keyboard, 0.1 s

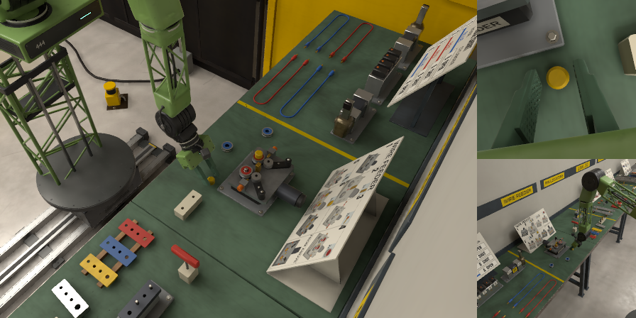R -71 1025 754, 42 85 -31, -60 0 -80, 37. Base. Camera 1040, 1 77 63, 100 -1 0

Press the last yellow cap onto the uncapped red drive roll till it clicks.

> f1
